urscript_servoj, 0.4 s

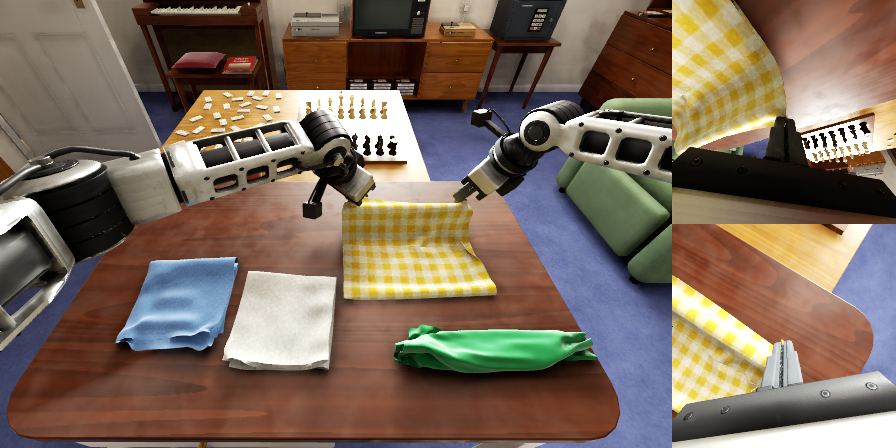R joints 85 47 -100 77 90 -50 -14, 596 -254 876, 37 23 -90, 68 -73 10, 2. L joints 74 10 -84 70 -124 62 20, 592 -31 876, 45 -23 -86, 66 73 15, 2. Torso joints 401. Base. Head 0 46. Camera 121 0 1275, 70 0 -72, 0 -100 0
servoj([1.4879, 0.8164, -1.7463, 1.3415, 1.5793, -0.8751, -0.2501]) # right
rq_move(251) # right
servoj([1.2910, 0.1746, -1.4662, 1.2207, -2.1585, 1.0908, 0.3449]) # left
rq_move(250) # left
set_torso([0.401])
set_base([0.000, 0.000, 0.0000])
set_head([0.0002, 0.7968])

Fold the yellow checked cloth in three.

servoj([1.4754, 0.9197, -1.7035, 1.4560, 1.6133, -0.8599, -0.5447]) # right
rq_move(245) # right
servoj([1.3061, 0.2718, -1.4853, 1.3811, -2.1243, 1.0482, 0.1306]) # left
rq_move(246) # left
set_base([0.000, 0.000, 0.0001])
